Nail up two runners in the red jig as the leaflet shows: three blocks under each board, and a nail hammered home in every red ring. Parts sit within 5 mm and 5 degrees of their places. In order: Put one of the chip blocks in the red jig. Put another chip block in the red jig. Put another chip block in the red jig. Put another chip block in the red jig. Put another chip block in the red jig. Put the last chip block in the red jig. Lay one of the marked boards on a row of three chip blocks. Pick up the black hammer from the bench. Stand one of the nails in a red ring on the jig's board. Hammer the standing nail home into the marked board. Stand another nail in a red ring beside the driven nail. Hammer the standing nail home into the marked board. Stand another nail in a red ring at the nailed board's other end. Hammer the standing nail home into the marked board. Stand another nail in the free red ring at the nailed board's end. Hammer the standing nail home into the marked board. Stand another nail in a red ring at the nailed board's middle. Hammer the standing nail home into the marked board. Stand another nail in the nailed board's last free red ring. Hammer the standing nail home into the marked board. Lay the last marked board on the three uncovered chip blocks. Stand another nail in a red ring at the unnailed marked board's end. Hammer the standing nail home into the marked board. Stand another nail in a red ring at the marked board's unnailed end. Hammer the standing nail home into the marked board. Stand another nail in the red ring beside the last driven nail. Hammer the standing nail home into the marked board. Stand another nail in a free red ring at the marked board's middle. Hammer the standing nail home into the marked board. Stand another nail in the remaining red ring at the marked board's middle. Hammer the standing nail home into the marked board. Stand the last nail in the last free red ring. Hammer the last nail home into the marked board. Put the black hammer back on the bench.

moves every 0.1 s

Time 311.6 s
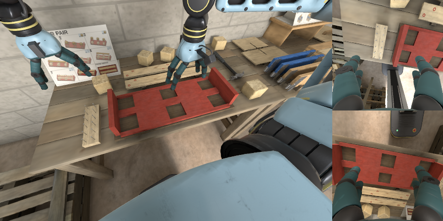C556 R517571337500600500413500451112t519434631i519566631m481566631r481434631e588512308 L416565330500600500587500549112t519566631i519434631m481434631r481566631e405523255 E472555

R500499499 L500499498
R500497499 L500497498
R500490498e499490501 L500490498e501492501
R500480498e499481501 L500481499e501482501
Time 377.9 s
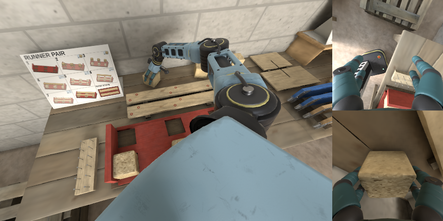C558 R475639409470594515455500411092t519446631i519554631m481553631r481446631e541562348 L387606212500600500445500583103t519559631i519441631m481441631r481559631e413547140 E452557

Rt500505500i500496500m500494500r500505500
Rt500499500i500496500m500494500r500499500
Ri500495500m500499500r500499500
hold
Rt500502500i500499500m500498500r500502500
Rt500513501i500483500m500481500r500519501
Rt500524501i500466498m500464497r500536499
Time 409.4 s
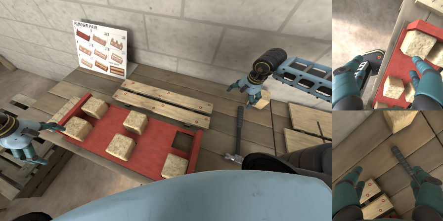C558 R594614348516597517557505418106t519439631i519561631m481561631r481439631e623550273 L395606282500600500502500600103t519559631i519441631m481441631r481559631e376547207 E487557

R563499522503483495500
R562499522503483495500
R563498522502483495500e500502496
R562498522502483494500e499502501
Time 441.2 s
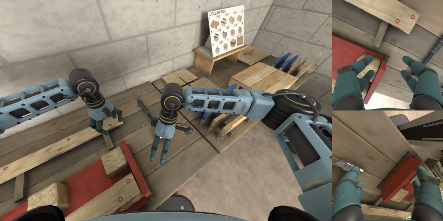C551 R496612300484595474481471406112t519434631i519566631m481566631r481434631e581561301 L441610323500600499552501585056t519537631i519464631m481464631r481536631e385557272 E500550

R512494495492485513500 L555503532501515499500t500501500i500498500m500498500r500502500
R512494496493485514500 L555503532501514499500
R511494496494486515500 L555503532501514499500
R511494497494487516500 L555503531502514500500i500497500m500497500
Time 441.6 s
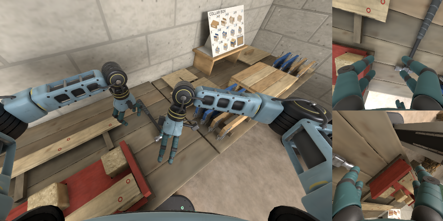C551 R500610298474589461504461408112t519434631i519566631m481566631r481434631e587565298 L460611335500600499567501575057t519537631i519464631m481464631r481537631e400558288 E500550

R511494498495487517500 L554503531502514500500t500501500
R510494499496488518500 L552505530502514500500
R510494500497489518500 L545511526501512499500
R510494501498490519500 L535520520501510499500
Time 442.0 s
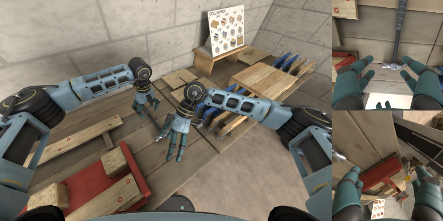C551 R503608298463579452526459413112t519434631i519566631m481566631r481434631e593569294 L478613346499600499578501563059t519538631i519462631m481462631r481537631e418559298 E500550

R510494502499490520500 L522532513
R510495502500491520500 L510541506502503499500
R510495503502492520500 L503548502
R511494504503493520500 L499548500
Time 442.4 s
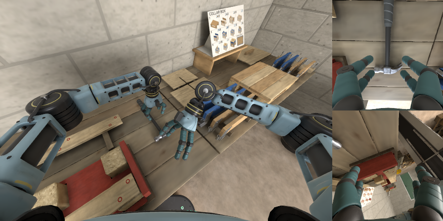C551 R506606299452570447543466417112t519434631i519566631m481566631r481434631e599572289 L484624349500600499581501558060t519538631i519462631m481462631r481537631e425564300 E500550

R511494505504494520500 L498535499
R512494505505495520500 L498517499501500500500
R512495506506496520500
R513495507507497520500 L499500499
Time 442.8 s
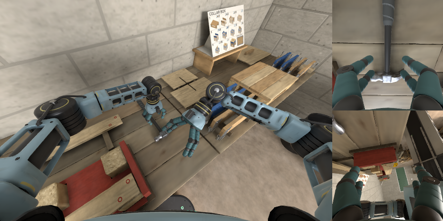C551 R510603301439558446557485419112t519434631i519566631m481566631r481434631e604575283 L483635349500600500581500558060t519538631i519462631m481462631r481537631e427568299 E500550

R513495508508498520500
R513494509509499520500
R514494509510500520500
R515494509511500519500
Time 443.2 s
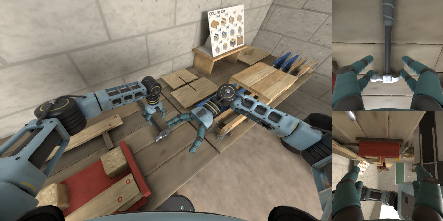C551 R515601305427546450559508420112t519434631i519566631m481566631r481434631e608577277 L483635349500600500581500558060t519538631i519462631m481462631r481537631e426568299 E500550

R516494510512501518500
R516494510512502517500
R517495511513503517500
R517495511514503516500
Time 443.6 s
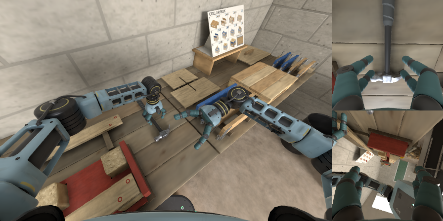C551 R520599309417536458553532422112t519434631i519566631m481566631r481434631e613578271 L483635349500600500581500558060t519538631i519462631m481462631r481537631e426568299 E500550

R518495512516504515500
R519494512516505514500
R520494512516506514500
R521494512517506513500
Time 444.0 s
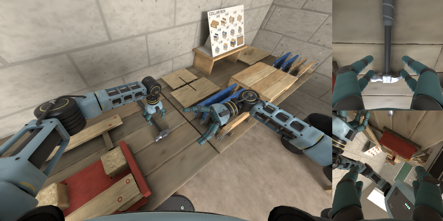C551 R527597314409527469541555427112t519434631i519566631m481566631r481434631e616578265 L483635349500600500581500558060t519538631i519462631m481462631r481537631e426568299 E500550

R521494512517507512500
R521494512518507511500
R522495512518508510500
R523495512518508508500
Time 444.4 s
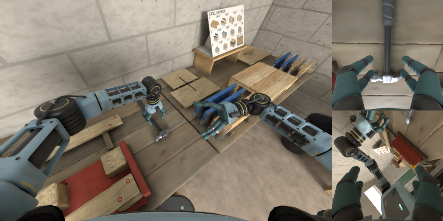C551 R535595319403519482526575439112t519434631i519566631m481566631r481434631e619577259 L483635349500600500581500558060t519538631i519462631m481462631r481537631e426568299 E500550

R524494512519508507500
R525494512519509506500
R525494511519509505500
R526494511519510504500e507490488
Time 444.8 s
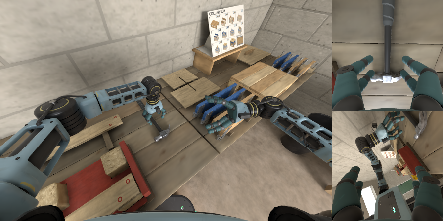C551 R544593324401513496514588455112t519434631i519566631m481566631r481434631e622575254 L483635349500600500581500558060t519538631i519462631m481462631r481537631e426568299 E500550

R526494510520510504500e507489488
R527494510520510503500
R527494511520510503500
R527495511520511503500
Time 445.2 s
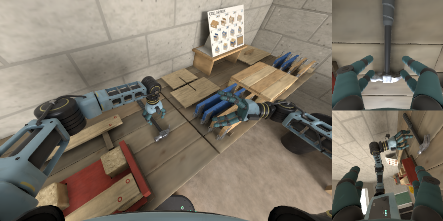C551 R553591329401508511505597477112t519434631i519566631m481566631r481434631e624570250 L483635349500600500581500558060t519538631i519462631m481462631r481537631e426568299 E500550

R526495511520511503500
R525495510518510502500
R517496506513507502500
hold
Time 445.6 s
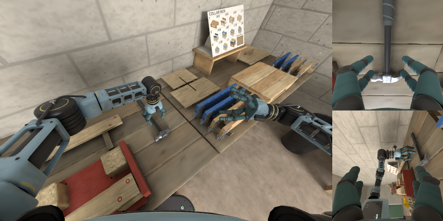C551 R562589333403502523501600497112t519434631i519566631m481566631r481434631e625569247 L483635349500600500581500558060t519538631i519462631m481462631r481537631e426568299 E500550

hold
hold
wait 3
R497499498
hold
